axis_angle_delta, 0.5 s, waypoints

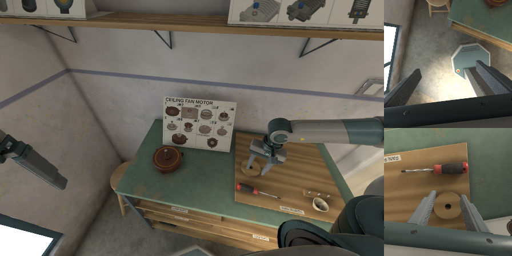R 379 -414 976, 1 1 -100, 71 70 1, 56. L 356 282 1277, 0 0 -100, 0 -100 0, 128. Base. Camera 132 -25 1593, 68 -21 -70, -29 -96 0

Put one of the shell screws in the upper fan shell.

right position: -11.3 -18.2 -2.5; rotation: -0.24 0.16 0.96 1.5
left position: 0.0 0.0 0.0; rotation: 0.73 -0.68 0.04 0.1
base: 0.0 0.0 0.0
